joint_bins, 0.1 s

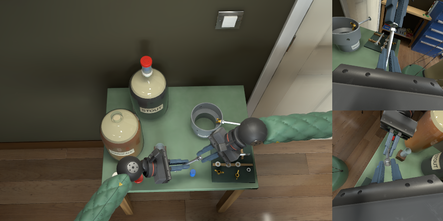R joints 86 28 -84 115 -88 51 139, 636 179 197, -2 70 -72, 82 42 40, 18. L joints 62 73 -73 118 -35 47 -77, 635 239 141, 0 -94 -34, -100 0 0, 8. Torso joints 553. Base. Camera 299 372 1297, 44 -8 -90, -19 -98 0

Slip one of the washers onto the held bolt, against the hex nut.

128 127 128 128 127 128 128 0 128 128 128 128 128 128 128 0 128 128 128 128
